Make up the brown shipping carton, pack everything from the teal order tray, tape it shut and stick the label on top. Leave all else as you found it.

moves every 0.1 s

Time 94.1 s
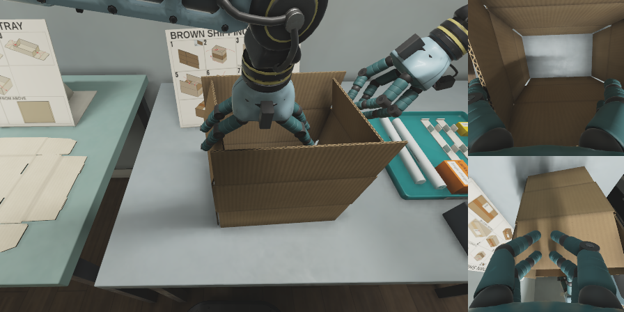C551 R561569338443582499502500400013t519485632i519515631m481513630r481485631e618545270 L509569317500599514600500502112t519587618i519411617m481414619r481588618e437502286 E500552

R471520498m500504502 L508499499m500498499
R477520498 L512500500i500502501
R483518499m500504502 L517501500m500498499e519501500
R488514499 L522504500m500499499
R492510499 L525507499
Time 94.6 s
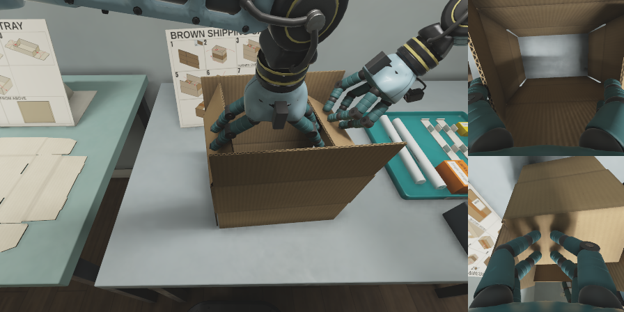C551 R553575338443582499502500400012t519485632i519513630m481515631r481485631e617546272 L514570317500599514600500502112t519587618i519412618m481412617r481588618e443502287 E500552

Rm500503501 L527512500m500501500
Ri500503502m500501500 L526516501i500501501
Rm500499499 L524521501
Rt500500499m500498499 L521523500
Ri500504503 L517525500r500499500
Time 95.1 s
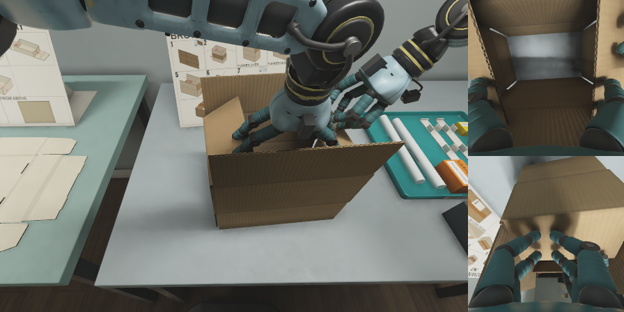C551 R552576339444583499502500400012t519485631i519513629m481516631r481485631e617546273 L524576318499599514600500502112t519587618i519412618m481412617r481589617e452506289 E500552

R497503499500500502500i500504502 L513525500
R498491498498501506500t500505498i500496499m500492497r500508497 L509522500
R500476495497502510500t500512496i500487495m500483493r500517493 L505519499i500501500m500502501
R504452491494503517500t500520491i500473485m500471484r500529484 L503514499i500500499
R505435491491504524500t500519490i500472482m500471482r500528482 L501510499i500499499
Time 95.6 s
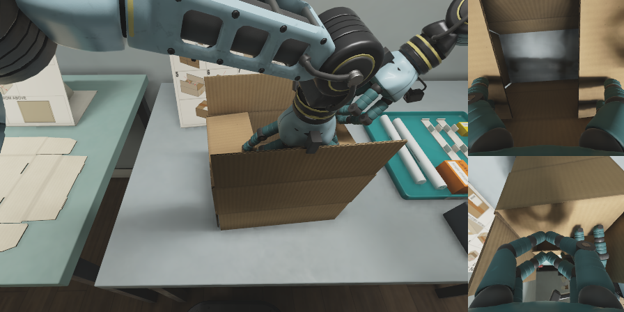C551 R552570337437577498500497400000t519494628i519505627m481506628r481495627e618546271 L528583318500599513600500502112t519587618i519414619m481412618r481587618e457509290 E500552

R505429505488504532500t500498504i500503504m500502504r500497504
R503435525485505538500t500497504r500497504
R501453549485505541500t500499503i500502503m500501503r500498503e476506537
R498472565485506540500t500504501i500498501m500497501r500503501e465509548
R497487564488505533500t500506498i500492497m500491496r500508497 Lr500501499
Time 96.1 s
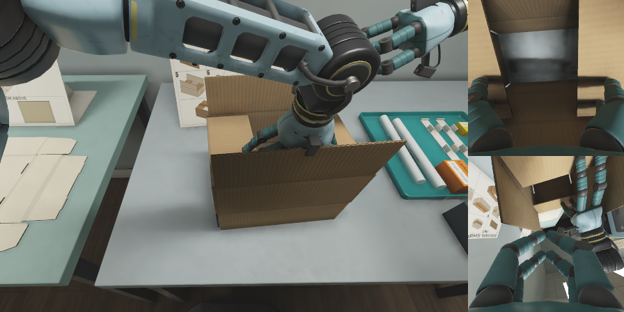C551 R552547347409539491500479402000t519493631i519508631m481507631r481492631e613546279 L528584318500599514600499502112t519587618i519413618m481412618r481587618e456509291 E500552

R497495553491505525500t500517490i500475485m500474484r500525485
R497499533495504516500t500521487i500469480m500468479r500531479
Rt500514492i500478487m500478487r500522487 Lr500502499
Rt500506497i500488494m500488494r500512494
Rt500501500i500497499m500497499r500503499 Lr500502499
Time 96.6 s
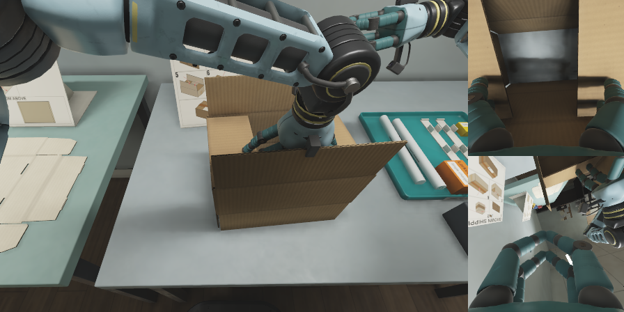C551 R551546361402517493502471404000t519495630i519506630m481505631r481494631e603549289 L528585318500599514600500502112t519587618i519413618m481412618r481588618e457509290 E500552

Rt500500499m500497498
R499500499500500500500t500501499i500498498m500497498r500503498
Ri500497498 Lr500499500
R497501500500499500500
R489510505500495500500
R482520510500492500500 Lr500499500
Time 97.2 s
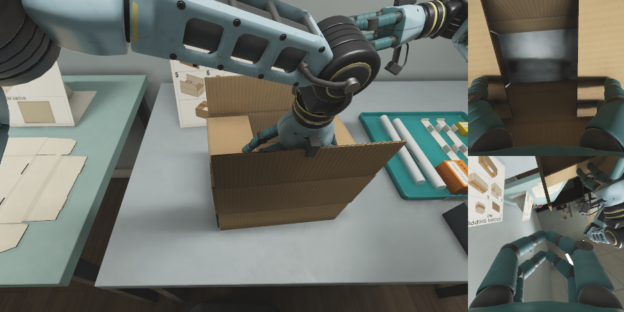C551 R551547362402517492503471404000t519493630i519507630m481506631r481493630e602550290 L528585318500599514600499502112t519587618i519413618m481412618r481588618e456509290 E500552

R482525509500492500500
R487524505
R494518499m500497498
R498512495
R500508488
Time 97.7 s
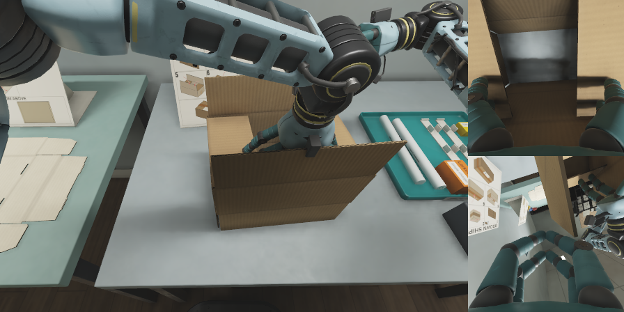C551 R547555364402516485510471405000t519493630i519507630m481506630r481493630e595552295 L528585317500599514600499502112t519587618i519413618m481412618r481587618e457509290 E500552

R500505481 Lr500501499
R502505473
R502507467r500503499
R503513463
R503520460
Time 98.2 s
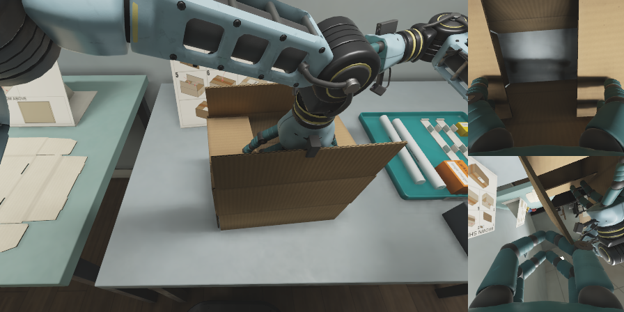C551 R547557355402517486509471405000t519493630i519506630m481506630r481493630e606555286 L528585317500599513600499502112t519587618i519413618m481413618r481588618e457509291 E500552

R503528461502500500500
R503535464505500500500 L499500501
R502538471510500501500 L499490501
R502538478515499502500 L494479505m500499500
R501534485519499502500 L471472520501496500500
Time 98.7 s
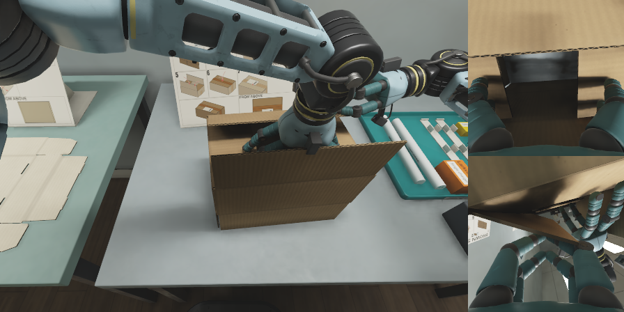C551 R549569342402517487509478403000t519494630i519507630m481506630r481493630e616559274 L528582318500599514600500502112t519587618i519413618m481413618r481587618e456509290 E500552

R500530490521499502500 L447472537501492500500
R499522494517500501500 L445486550500492500500e465500506
R499516498512500501500t500507497i500488495m500489495r500511495e502501496 L458503554m500501500
Rt500519490i500471482m500472482r500528482 L478518543
R500506500t500528481i500460466m500460466r500539466 L490524527
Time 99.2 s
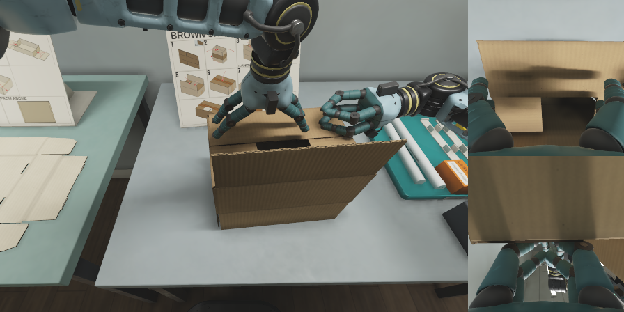C551 R549577340402517490510499400000t518495630i519506630m481505630r481495630e618561270 L512578335500599513600499510112t519587618i519413618m481412618r481587618e446509293 E500552

R500504500502500500500t500528480i500459464m500460464r500540464 L496520512
L498512504
hold
R500503500
Rm500460465r500541465
hold
R500501500i500459464r500541464 Lm500499500
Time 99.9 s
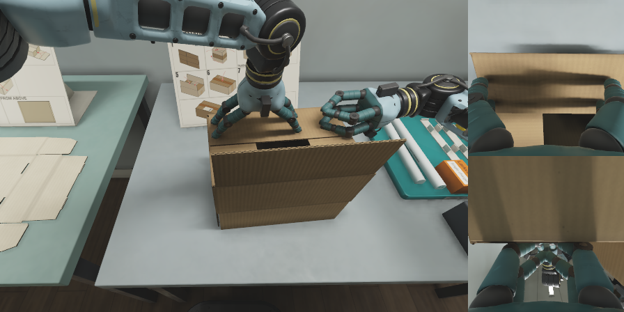C551 R549577340402517491510500400000t518497629i519506630m481504630r481495630e618560270 L511583338499599514600500510112t519587618i519413618m481413618r481587618e446512295 E500552

R501491499500499499500
R502476498501498499500m500460464 Lm500499500r500502499
R504453496502497500500
R505434491503496500500t501525483i500462469m500462468r500538468 Lm500501500
R506427475506496501500t501527481i500459465m500460464r500541464
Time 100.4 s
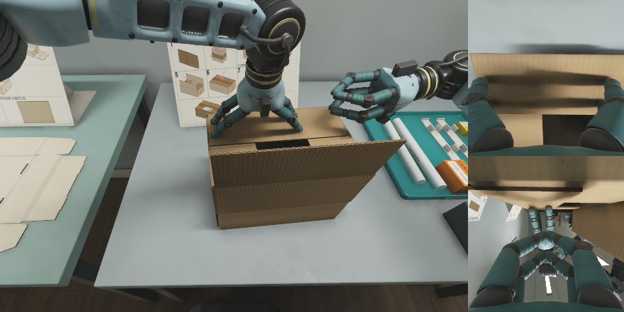C551 R550563338402518488513502401000t518497629i519506630m481504630r481495630e618557269 L511583338499599514600500510112t519587618i519413618m481411617r481589617e446512294 E500552

R506431456509495502500 Lm500502501
R506450434513496503500i500459464 Lm500502501r500499501
R505469418515496503500 Lr500498501
R504485408517496504500
R503494408518496504500t500525482i500462467m500462467r500538467
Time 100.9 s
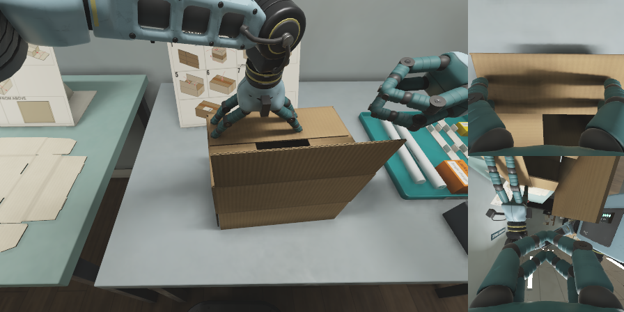C551 R553547311402517487516521404000t519497629i519506630m481504630r481495630e626550249 L511583338499599514600500510112t519587618i519413618m481412618r481589617e446512294 E500552

R502504424523495505500t500519487i500468476m500469476r500531476 Lr500498501
R501514445528495506500t500513492i500476484m500476484r500524484e497488444
R500523470533494507500t500507496i500485491m500485491r500515491
R499527488534494508500t500501499i500495497m500495497r500505497
R499526498531495507500t500498500i500499499m500500499r500501499
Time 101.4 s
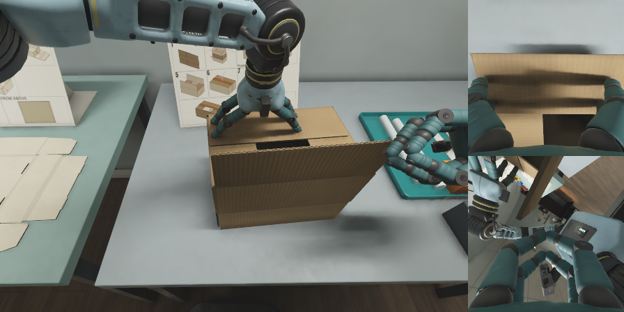C551 R553554295402513487518557420000t519494629i519506630m481505630r481494630e626545228 L511583338499599514600500510112t519587618i519413618m481412618r481587618e446512295 E500552

R498522503525496505500i500499499
R497516512516498503500i500499499r500501499
R496511522508499501500
R496509531500500499500t500497501i500502501m500502501r500499501
R495508536493500497500t500498501r500499501
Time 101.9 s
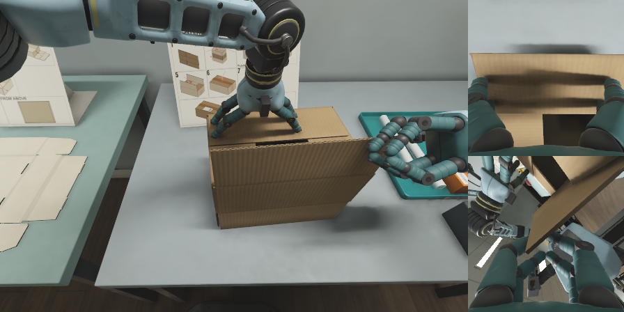C551 R553559302402512486518571431000t519491630i519508630m481507630r481492631e627547234 L511583338499599514600500510112t519587618i519413618m481412618r481587618e446512295 E500552

R495511539485500495500t500499501
R495515540478501494500i500499501m500500501r500501500
R494522540471503493500t500502500m500499500r500502500
R494528537467505492500t501504500i500497500m500498500
R495532530464507491500t501509496i500488494m500488494r500512494
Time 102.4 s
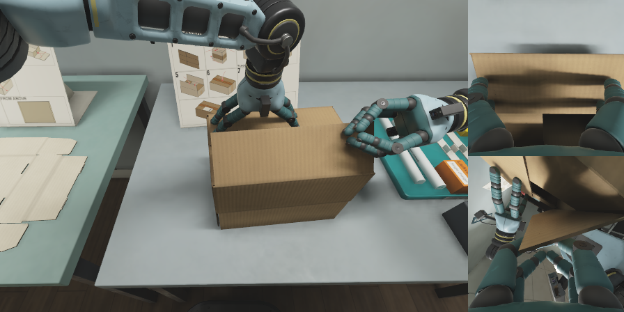C551 R551566317402515484521544413000t518490632i519506631m481507631r481493631e626552250 L511583338499599514600500510112t519587618i519413618m481412618r481587618e446512295 E500552

R496533523463507491500t501521488i500472481m500471481r500529481
R498531515466507492500t500529480i500462466m500461465r500539465
R499527509470506494500t500523485i500468474m500466472r500534472
R500521504478505496500t500523484i500468473m500466471r500535471
R500514501485503497500t501527481i500464467m500462465r500538465 L499500499
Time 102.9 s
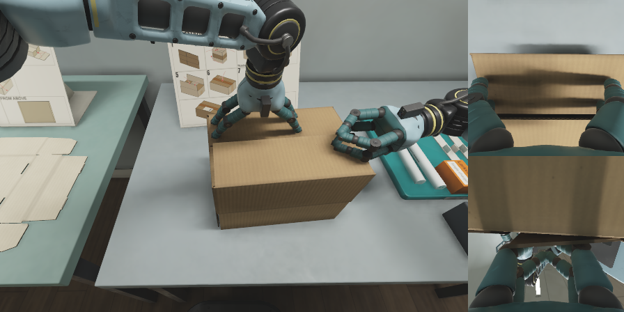C551 R551576322403517485516506401000t518493629i519502628m481505629r481495630e624555257 L511583338499599514600500510112t519587618i519413618m481412618r481587618e446512294 E500552

R503499499r500539465 L496490499r500501500
R506483499m500461466 L492476499
R511463499 L486456498
R514449499500500499500t500527482i500464468 L479440498t500493504i500507504m500507504r500494504
R516444497505499497500t500519489i500473480m500470479r500530478 L467432499501499499500t500488508i500512507m500511507r500489506
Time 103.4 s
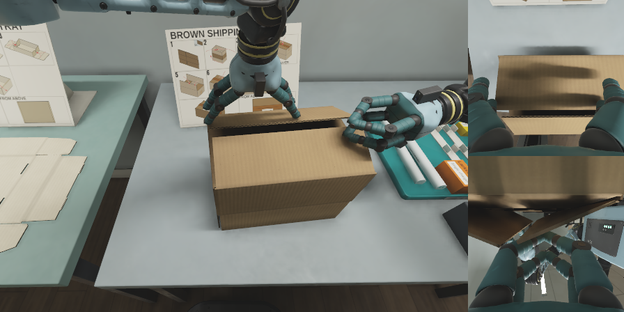C551 R554566322403518485516501401000t518493629i519503629m481505629r481496630e624554256 L507570338499599514600499510112t519584620i519416620m481417620r481586619e442508292 E500552

R516446493512498494500t500504497i500493495m500491494r500509494 L455433501501497497500t500488508i500512508m500512508r500490506
R514458489521496489500t500481502i500522502m500520501r500480501 L441442503501495495500t500490506i500511507m500511507r500490505e452483479
R510471485528495485500t500491502i500512502m500510501r500490501 L429454504501493494500t500486506i500512507m500513507r500488507
R508484484533493482500t500483502i500522503m500520502r500480502 L420464502501492492500t500487505i500512505m500513505r500487507
R508493483535492480500t500485500i500519501m500519501r500481501 L416471498501491491500t500490503i500512503m500512503r500489505
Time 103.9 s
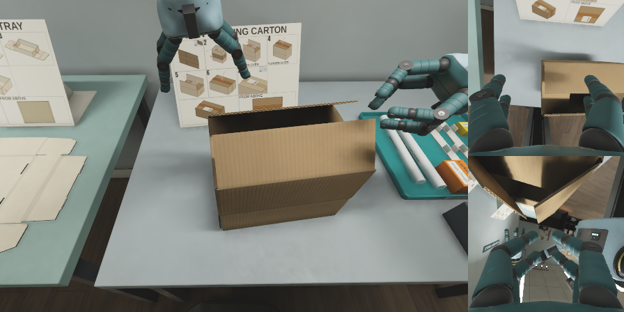C551 R559553318408539488524528407026t518478631i519520631m481520631r481480631e625550252 L483550339506598516598491517112t519564631i519434630m481435631r481569629e423502284 E500552

R509499485537491479500 L414477493502491490500t500487501i500510501m500511501r500490503
R511501486537490478500 L414482487502491489500i500512500m500511500r500488501e429517461
R513501488537490477500i500504500m500504500 L414488480502492488500t500496500i500506500m500505500r500487501e428526455
R514500490536490475500 L415494474502493487500t500498500i500506500m500505500r500494500e430536450
R516499492536490474500 L418501466503494485500r500495500e430556449
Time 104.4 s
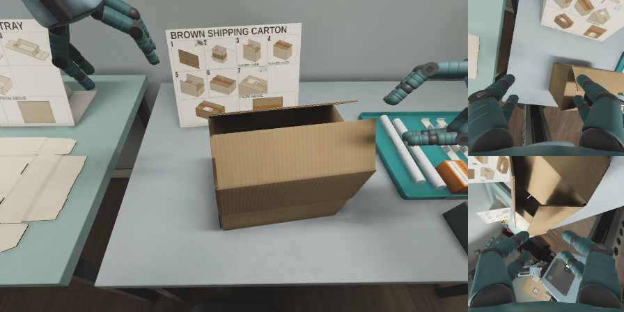C551 R565554314426567505548558434049t518467631i519532631m481533631r481467631e627547245 L451544334520596521593474527091t519553631i519446631m481446631r481554631e394510268 E500552

R517498494535490474500 L421509460504494483500t500495500i500508501m500508501r500494501
R518497495532491474500 L429517454506495480500t500499500i500502500m500501500r500499500
R518495496530492476500 L439523451506496479500i500499500r500499500
R516495497524493479500 L455525454506497482500i500498500
R514495498519495483500 L470522462505498485500
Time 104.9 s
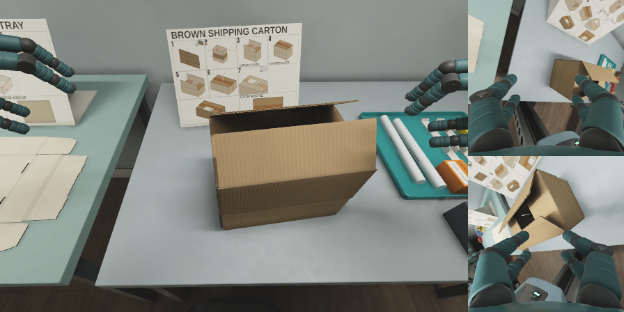C551 R572553313448581528573559466049t518467631i519533631m481533631r481467631e628546237 L427550317543585531581449529087t519552631i519448631m481449631r481552631e373541246 E500552

R509498499511496489500 L484515476503499491500
L493508487r500501500
R502500499502499498500
R501500499
L500500498500500500500
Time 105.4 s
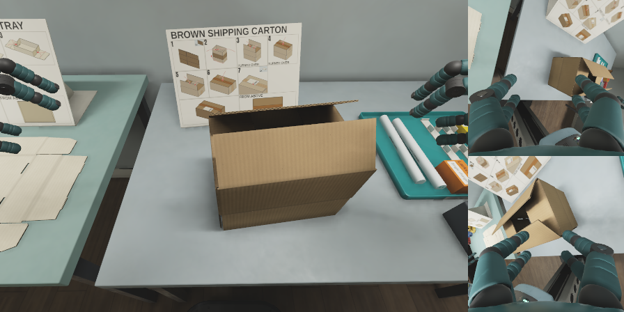C551 R574553313453582533578556472049t518467631i519533631m481533631r481467631e627546235 L424553313547582533578444528087t519552631i519448631m481448631r481552631e372553239 E500552

L500500499
L500500499
hold
B500496500
B500488500
B500478500
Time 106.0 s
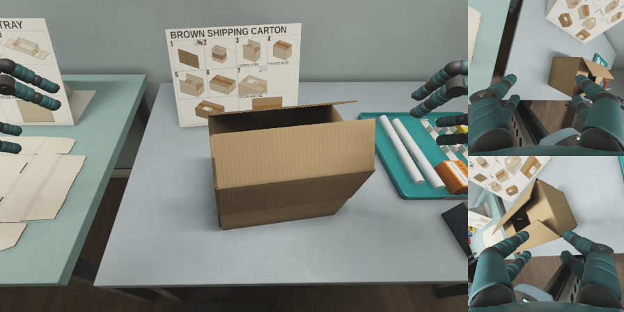C551 R574553313453582533578555472049t518467631i519533631m481533631r481467631e628546235 L424553313548581533577443528087t519552631i519448631m481448631r481552631e373553239 E500552

B500469500
B500460500
B500453500
B500446500
B500441501
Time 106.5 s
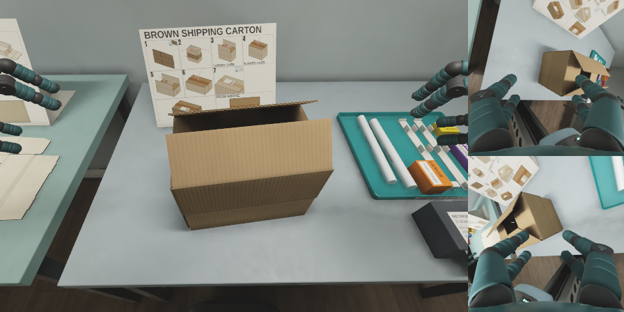C551 R574553313453582533578556472049t518467631i519533631m481533631r481467631e628546235 L424553313547582533578443528087t519552631i519448631m481448631r481552631e372553239 E500552

B501436501
B501432500
B500429500
B500428500
B500429500
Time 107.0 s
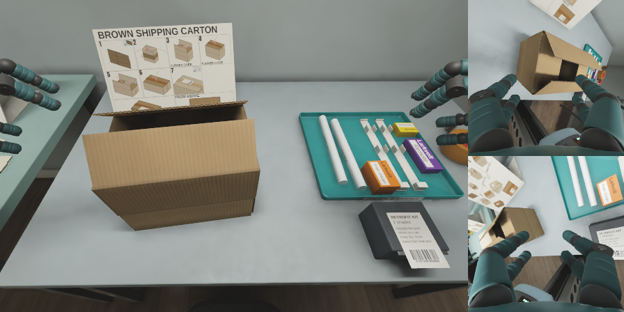C551 R574553313453582533578556472049t518467631i519533631m481533631r481467631e627546235 L424553313547582533578444528087t519552631i519448631m481448631r481552631e372553239 E500552

B501430500
B501432501
B500436501
B500441500
B500446500
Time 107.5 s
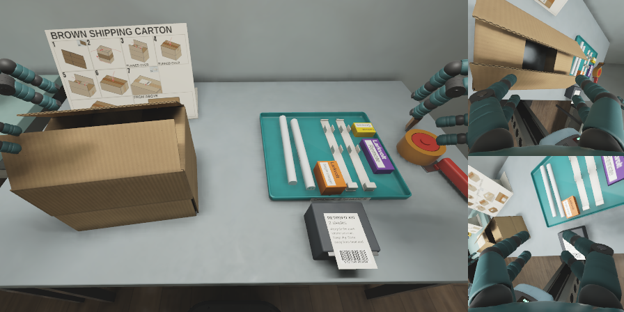C551 R574553313453582533578556472049t518467631i519533631m481533631r481467631e626546235 L424553313547582533578444528087t519552631i519448631m481448631r481552631e371553239 E500552

B500453500
B500461500
B500469500
B500478500
B500487500
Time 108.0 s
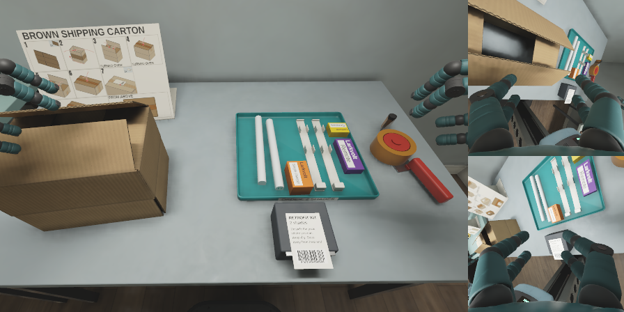C551 R573553313453582533578556472049t518467631i519533631m481533631r481467631e626546235 L424553313547582533578444528087t519552631i519448631m481448631r481552631e371553239 E500552

hold
hold
hold
hold
hold
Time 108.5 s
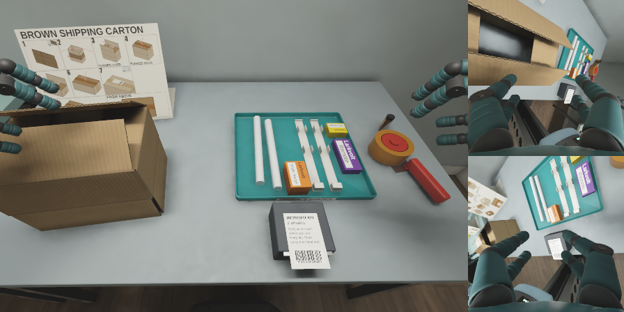C551 R574553313453582533578556472049t518467631i519533631m481533631r481467631e628546235 L424553313547582533578444528087t519552631i519448631m481448631r481552631e372553239 E500552

R506502505496507502500
R511505512491515505500
R519510521484526508500
R526514528479535511500
R531518532476541512500
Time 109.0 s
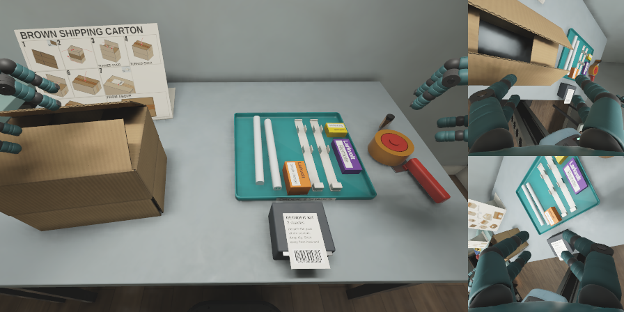C551 R579555319454583531565555448049t518467631i519533631m481533631r481467631e627546238 L424553313547582533578444528087t519552631i519448631m481448631r481552631e372553239 E500552

R534522534474545511500
R535526533473547509500
R535528532472548508500
R536530529473548506500
R537530527473549504500
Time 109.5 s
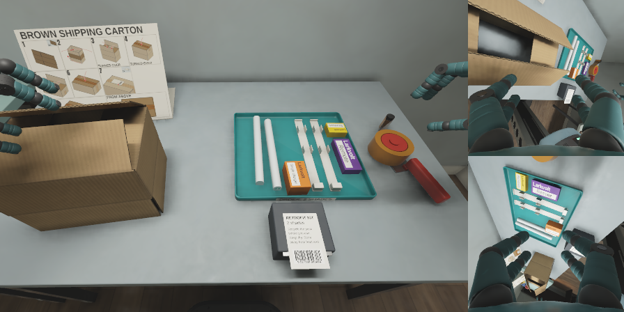C551 R592565332460588526512533406049t518467631i519533631m481533631r481467631e626548248 L424553313547582533578444528087t519552631i519448631m481448631r481552631e372553239 E500552

R538531523474550501500
R539530521475550499500
R541529517477551497500
R542527514478551495500
R544524510480552493500e493500521 Le500499501
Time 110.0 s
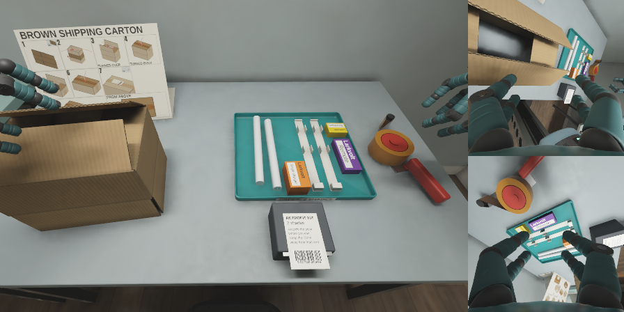C551 R608577340474595516449501414049t518467631i519533631m481533631r481467631e624550258 L424553313547582533578444528087t519552631i519448631m481448631r481552631e372553239 E500552

R545521508481552491500e491500521
R546518504483552489500e491499520
R545514502485549488500e491499519
R539510500488542488500e492499516
R531506499491533490500e493499513
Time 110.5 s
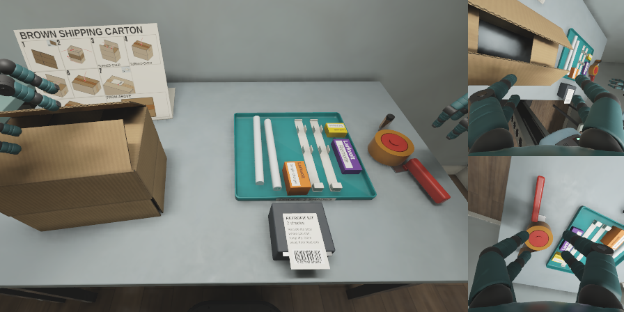C551 R625585342493600504407495465049t518467631i519533631m481533631r481467631e621550266 L424553313547582533578444528087t519552631i519448631m481448631r481552631e372554239 E500552

R519503498495521493500e496498509
R510501498
hold
hold
hold
